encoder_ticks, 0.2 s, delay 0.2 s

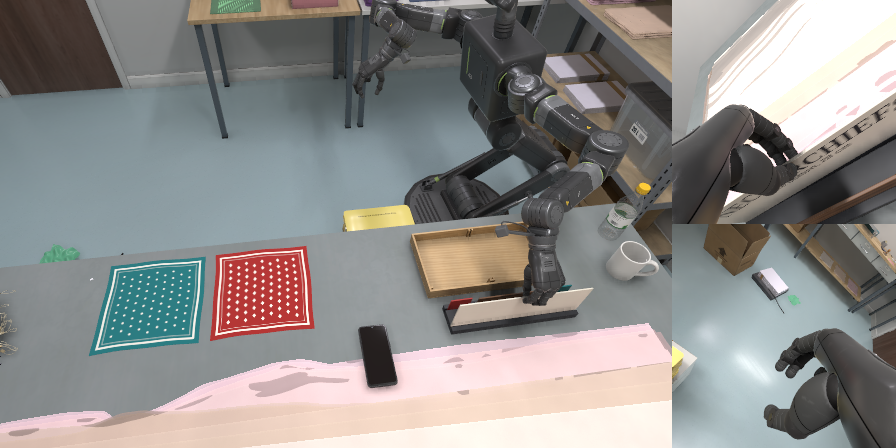R joints 104 26 -78 114 62 -98 83, 487 -35 198, 0 0 -100, 100 0 0, 40, tips 15 19 124, 24 74 125, 6 75 125, -10 40 66, -21 39 59. L joints 78 102 -72 75 59 -70 66, 297 815 131, 0 4 -100, -7 -100 -4, 0, tips 15 -40 124, 24 -55 125, 6 -55 126, -10 -40 64, -21 -39 58. Torso joints 184. Base. Camera 895 1246 1081, -14 -62 -77, -98 21 1
3233,2344,1155,3342,2758,933,2991,40,15,19,124,24,74,125,6,75,125,-10,40,66,-21,39,59,2936,3210,1232,2898,2723,1253,2799,0,15,-40,124,24,-55,125,6,-55,126,-10,-40,64,-21,-39,58,184,0,0,2048

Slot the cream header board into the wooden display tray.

3233,2344,1155,3342,2758,934,2991,41,15,19,124,24,74,125,6,75,125,-10,41,66,-21,39,59,2955,3205,1346,2927,2691,1116,2761,0,16,-56,119,22,-48,123,6,-46,121,-10,-40,60,-20,-40,54,184,0,0,2048
